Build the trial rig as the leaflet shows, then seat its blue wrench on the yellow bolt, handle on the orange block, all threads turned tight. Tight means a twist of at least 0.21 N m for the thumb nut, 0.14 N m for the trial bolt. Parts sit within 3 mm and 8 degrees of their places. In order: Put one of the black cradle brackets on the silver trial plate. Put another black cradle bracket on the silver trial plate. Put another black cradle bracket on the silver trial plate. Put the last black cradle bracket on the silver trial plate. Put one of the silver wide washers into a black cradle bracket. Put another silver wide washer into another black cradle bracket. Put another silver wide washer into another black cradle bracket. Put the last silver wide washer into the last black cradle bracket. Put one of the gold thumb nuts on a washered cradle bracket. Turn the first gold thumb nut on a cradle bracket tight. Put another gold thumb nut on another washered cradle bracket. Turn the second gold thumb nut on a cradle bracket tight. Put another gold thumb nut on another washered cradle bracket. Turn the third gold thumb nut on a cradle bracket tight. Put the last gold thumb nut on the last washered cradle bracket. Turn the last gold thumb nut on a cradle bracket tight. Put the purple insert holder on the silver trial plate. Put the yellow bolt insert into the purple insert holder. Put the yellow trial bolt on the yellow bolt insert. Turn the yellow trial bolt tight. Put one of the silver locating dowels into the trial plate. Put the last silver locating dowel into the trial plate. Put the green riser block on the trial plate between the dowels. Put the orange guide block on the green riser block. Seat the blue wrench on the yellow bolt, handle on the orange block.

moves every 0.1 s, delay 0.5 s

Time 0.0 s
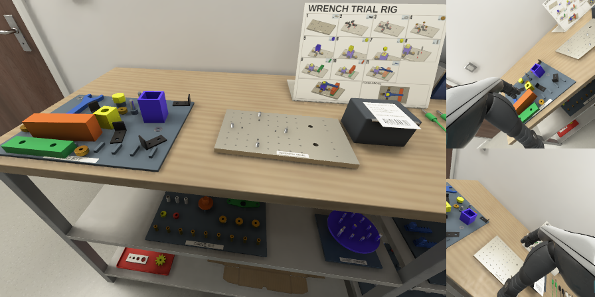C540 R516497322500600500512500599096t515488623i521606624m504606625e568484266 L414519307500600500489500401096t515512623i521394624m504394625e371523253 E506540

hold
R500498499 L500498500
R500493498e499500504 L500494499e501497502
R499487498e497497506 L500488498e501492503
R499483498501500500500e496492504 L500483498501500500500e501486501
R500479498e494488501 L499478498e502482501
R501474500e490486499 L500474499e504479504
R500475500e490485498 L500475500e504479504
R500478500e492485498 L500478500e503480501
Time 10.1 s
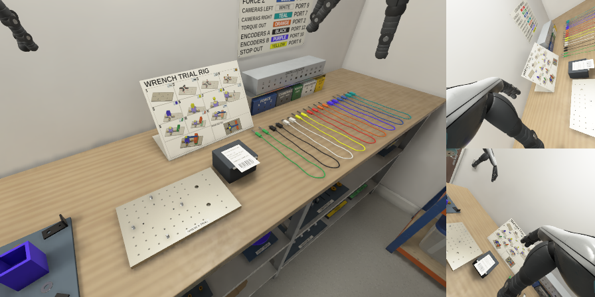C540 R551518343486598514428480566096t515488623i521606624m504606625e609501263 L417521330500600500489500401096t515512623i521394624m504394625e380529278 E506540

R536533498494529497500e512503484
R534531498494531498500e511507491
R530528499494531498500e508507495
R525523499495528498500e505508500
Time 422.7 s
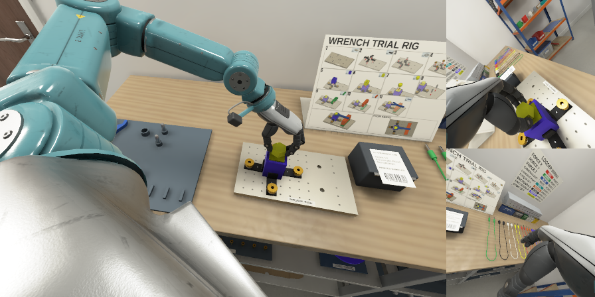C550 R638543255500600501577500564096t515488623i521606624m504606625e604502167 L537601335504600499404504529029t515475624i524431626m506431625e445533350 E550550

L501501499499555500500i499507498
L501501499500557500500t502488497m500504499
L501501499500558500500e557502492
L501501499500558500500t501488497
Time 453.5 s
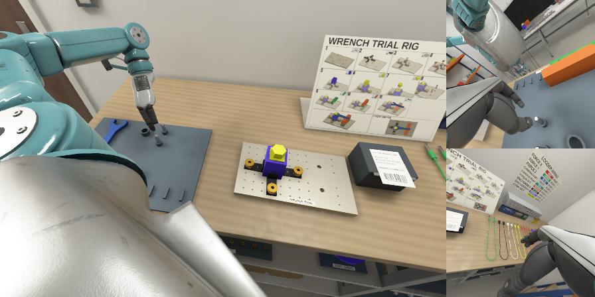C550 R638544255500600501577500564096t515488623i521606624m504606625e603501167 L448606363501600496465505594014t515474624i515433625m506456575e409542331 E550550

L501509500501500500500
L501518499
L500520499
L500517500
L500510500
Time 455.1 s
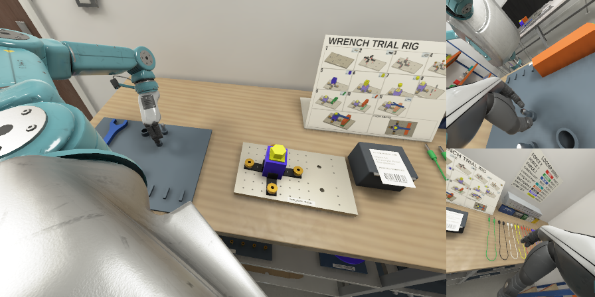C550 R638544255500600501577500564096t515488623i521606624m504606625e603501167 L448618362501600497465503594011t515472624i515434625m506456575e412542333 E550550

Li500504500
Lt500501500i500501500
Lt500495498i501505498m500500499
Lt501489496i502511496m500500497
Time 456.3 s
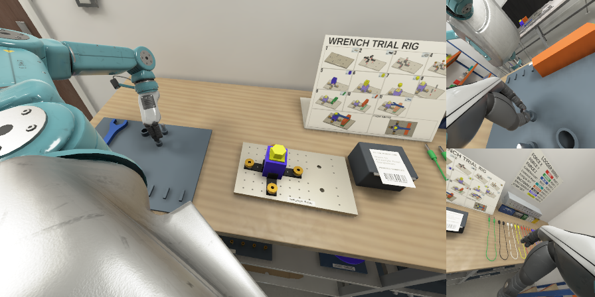C550 R638544255500600501577500564096t515488623i521606624m504606625e603501167 L448618362501600497465503594000t515464624i516443625m506456571e412542333 E550550

L500473500
L500460500t502486495m500500497
L504449498e493502492
L512443496e496502496
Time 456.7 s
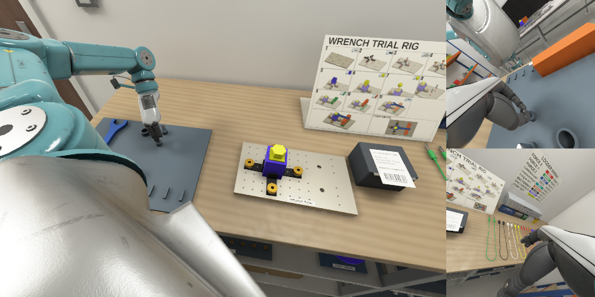C550 R638544255500600501577500564096t515488623i521606624m504606625e603501167 L448617362501600497465504594000t515465624i516443625m506456568e411542333 E550550

L527452490i502513495m500499498e502500502
L546473483499501500500
L560490479
L564497478
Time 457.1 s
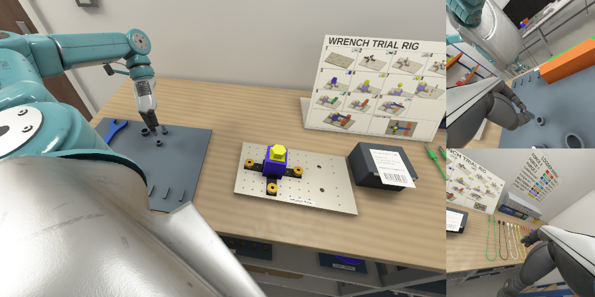C550 R638544255500600501577500564096t515488623i521606624m504606625e603501167 L449601362502600497465503594000t515464624i516443625m506456564e408542329 E550550

L565500477
L565500476500501499500
L565500476
L565500476
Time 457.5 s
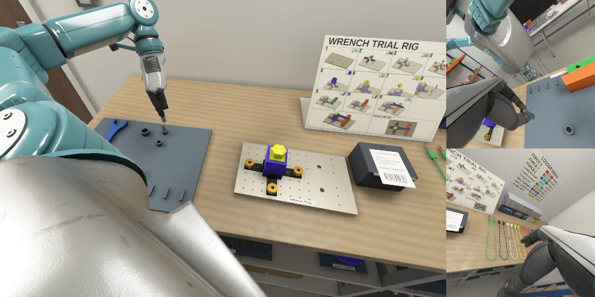C550 R638544255500600501577500564096t515488623i521606624m504606625e603501167 L466588356501600497466503594000t515464624i516443625m506455563e411541333 E550550

L565501477e548490522
L565501477
L565500477500500499500
L566500476
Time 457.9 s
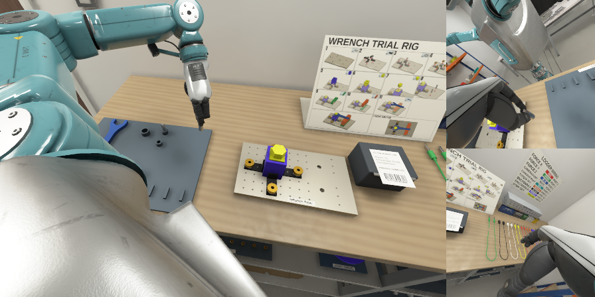C550 R638544255500600501577500564096t515488623i521606624m504606625e603501167 L493587346501600497467503594000t515464624i516443625m506455563e425537342 E550550

L566501476e562493506
L566501476500501499500e563495501
L565501477e564496495
L565501477
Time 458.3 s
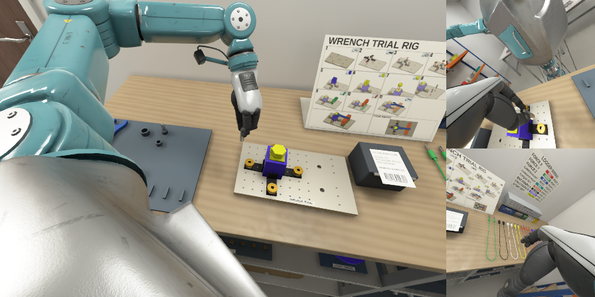C550 R638544255500600501577500564096t515488623i521606624m504606625e603501167 L520587336501600497467503594000t515464624i516443625m506455563e446533350 E550550

L560509478
L550529481500500499500
L535544488e537523486
L517552495e520526491
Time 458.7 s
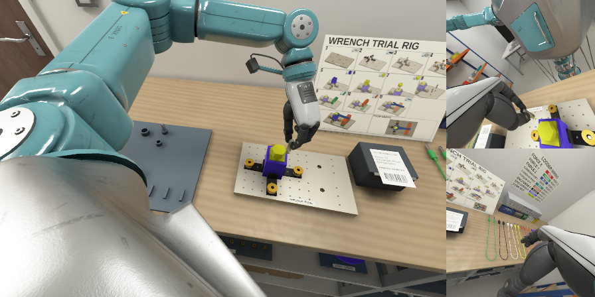C550 R638543255500600500577500564096t515488623i521606624m504606625e603501167 L547587326500600497468503595000t515464624i516443625m506455563e473531351 E550550

L505548499e508524495
L500536500e503519497
L500521501e501511498
L500509500e502505499
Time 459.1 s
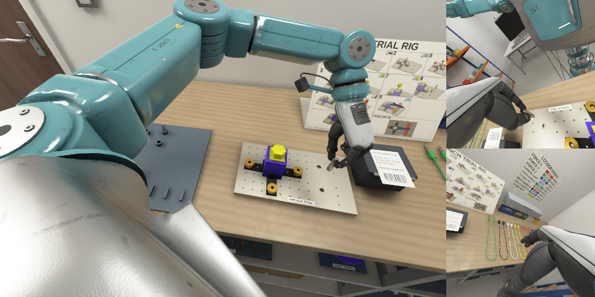C550 R638544255500600501577500564096t515488623i521606624m504606625e603501167 L568598319500600496469503595000t515464624i516443625m506455563e494538345 E550550

L500502500e500501500
Le500500501
hold
hold
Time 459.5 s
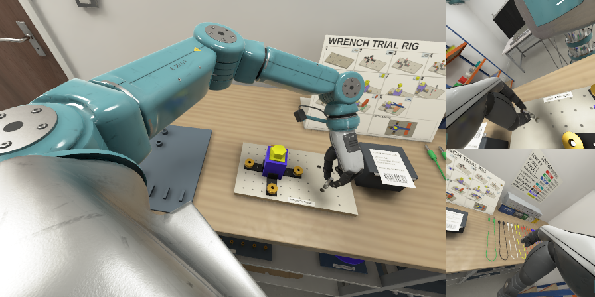C550 R638544255500600501577500564096t515488623i521606624m504606625e603501167 L569613318501600497468503595000t515464624i516443625m506455563e497546343 E550550

hold
hold
Lt503486495
hold
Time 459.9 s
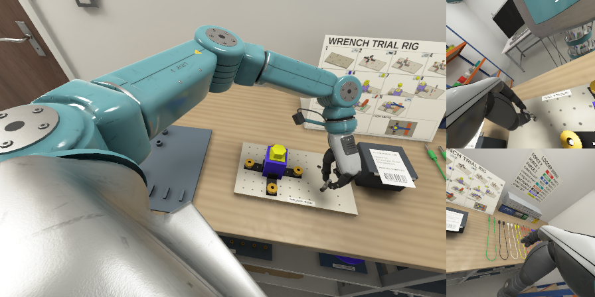C550 R638544255500600501577500564096t515488623i521606624m504606625e603501167 L569613318501600497469503595000t515464624i516443625m506455563e497546343 E550550

hold
L500503500
L500506501499500500500
L500506501
L500505501
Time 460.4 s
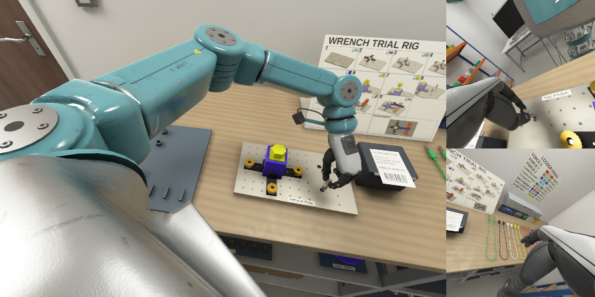C550 R638543255500600501577500564096t515488623i521606624m504606625e603501167 L569613318501600497469503595000t516464624i516443625m506455563e497545343 E550550

L500505500
L500504500
L500502500
L500501500
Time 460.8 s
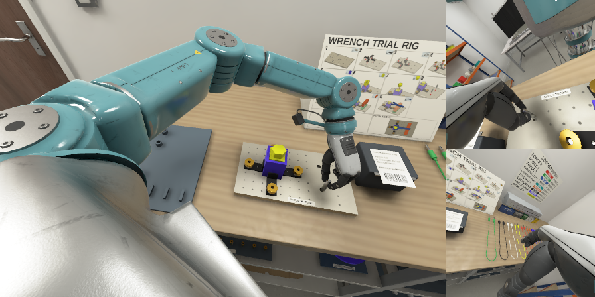C550 R638543255500600501577500564096t515488623i521606624m504606625e603501167 L569615319501600496469504595000t516464624i516443625m506455563e497547343 E550550

hold
hold
hold
L500502500
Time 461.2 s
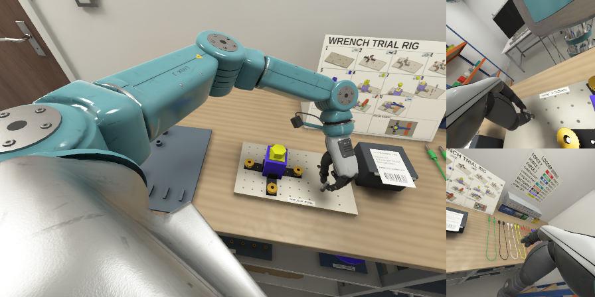C550 R638543255500600501577500564096t515488623i521606624m504606625e603501167 L569616319501600496469504595000t516464624i516443625m506455563e497548343 E550550

L500503500
L500504500
L500504500
hold
hold
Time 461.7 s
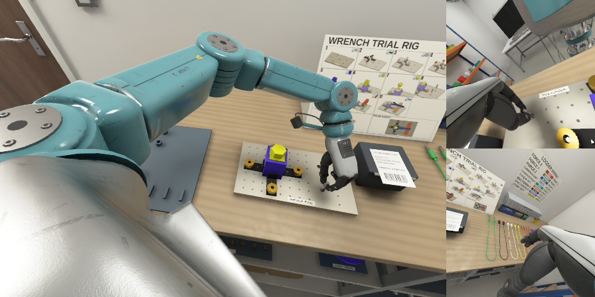C550 R638543255500600501577500564096t515488623i521606624m504606625e603501167 L569617319501600496469504595000t516464624i516443625m506455563e498548342 E550550

hold
Lt501493498i501507498
Lt500501500i500501500
Li500499500
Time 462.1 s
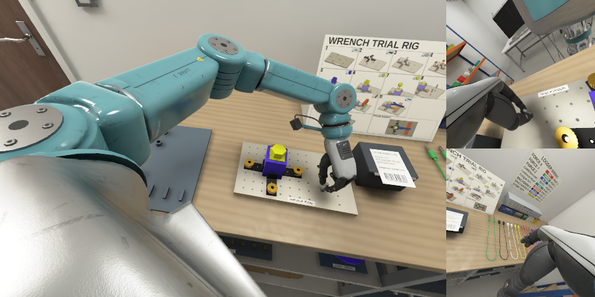C550 R638543255500600501577500564096t515488623i521606624m504606625e603501167 L569618319501600496469504595001t516465624i516442625m506455563e498549342 E550550

L500502500t500501500i500499500
Lt500502500i500498500
Lt500503500i499497500
Lt500506500i499494500m500501504
hold
Li500496500m500501508
Li500498500m500500505
L500499500m500499504
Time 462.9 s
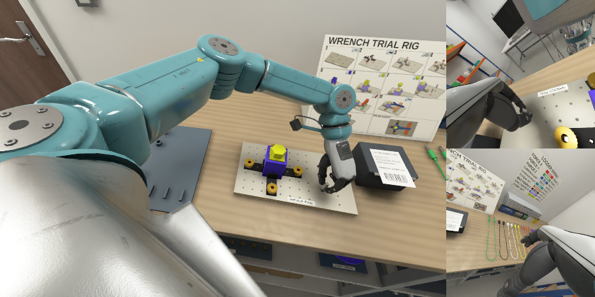C550 R638543255500600501577500564096t515488623i521606624m504606625e603501167 L569619319501600496469504595005t515468624i516440625m506455563e498549342 E550550

Li500499500m500500502
L500499500m500500502
L500499500m500500502
Lm500500502
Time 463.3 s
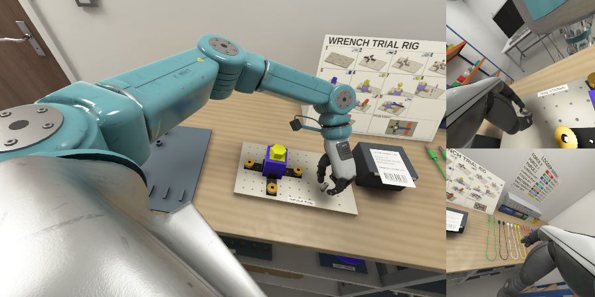C550 R638543255500600501577500564096t515488623i521606624m504606625e603501167 L569619319501600496469504595012t515472624i515434625m506456570e498549342 E550550

L500499500
Lm500500502
hold
hold
L500488500t500501500i500499500
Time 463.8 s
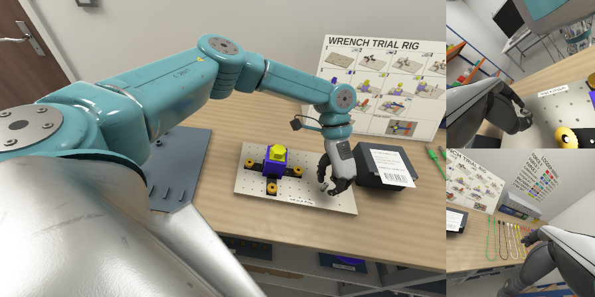C550 R638543255500600501577500564096t515488623i521606624m504606625e603501167 L569618319501600496469504595013t515473624i515433625m507456573e498549342 E550550

L500473500e496483504
L499456501e494473505
L494448503e488470507
L477453511500497500500e470474514
L459467520500494500500e451480518
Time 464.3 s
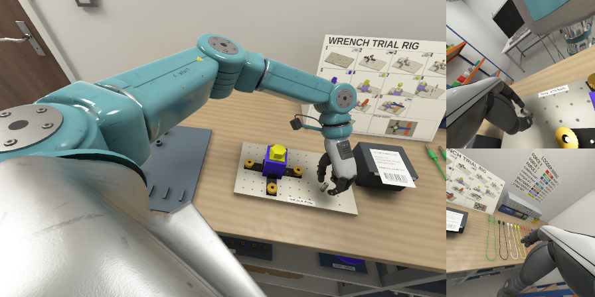C550 R638543255500600501577500564096t515488623i521606624m504606625e603501167 L569618318501600496469504595013t515473624i515433625m507456575e497548343 E550550

L446483527500493500500e439488517
L440495529499492501500e434495512
L438501529499492501500
L439500529500492501500
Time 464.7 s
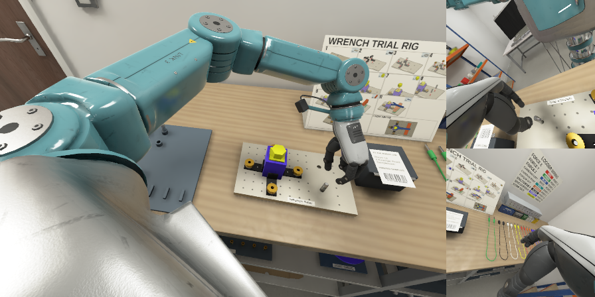C550 R638544255500600501577500564096t515488623i521606624m504606625e603501168 L567599320502600496468504595014t515473624i515432625m507456575e490537347 E550550

L438501529500492501500
L439500530500492501500
L439500530499492501500
L439500529500492500500
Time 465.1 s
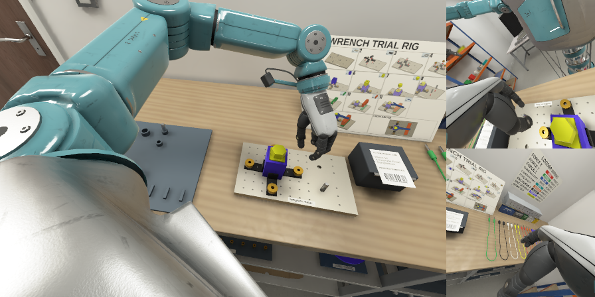C550 R638544255500600501577500564096t515488623i521606624m504606625e603501167 L545593331502600496457504590014t515473624i515432625m507456575e463534352 E550550

L438501529500492500500
L438501530500492501500
L439500530500492501500
L439500530500492501500e472506479
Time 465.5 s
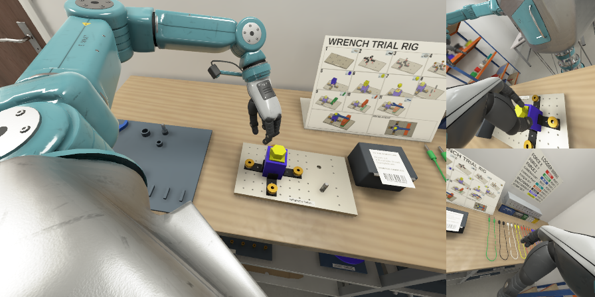C550 R638544255500600501577500564096t515488623i521606624m504606625e603501167 L519593343503600497447504585014t515473624i515432625m507456575e437537348 E550550

L439500530500492501500e477507481
L439501530500492501500e483506484
L440503530500492501500e488503488
L443509528500492501500e494502493
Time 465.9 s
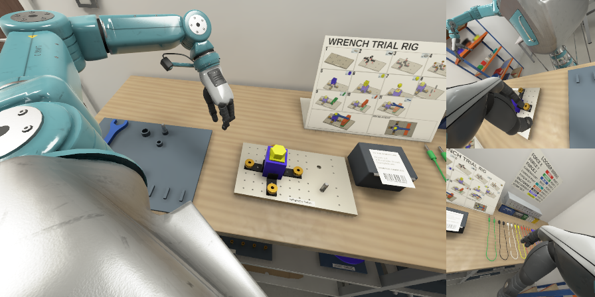C550 R638544255500600501577500564096t515488623i521606624m504606625e603501167 L492593356503600497437505577014t515473624i515432625m507456575e418539338 E550550

L457525521500494501500e500502499
L474539513500497501500e505502504
L489537507
L497526503
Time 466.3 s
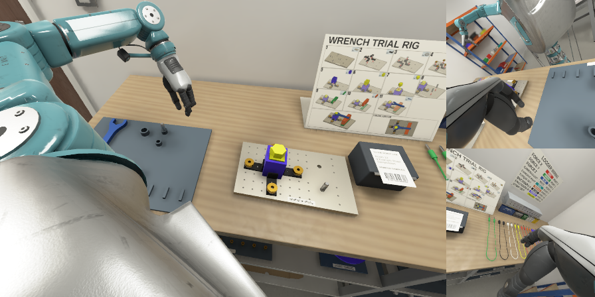C550 R638543255500600501577500564096t515488623i521606624m504606625e603501167 L466592368504600497428505569014t515473624i515432625m507456575e410540331 E550550

L500513501
hold
hold
hold
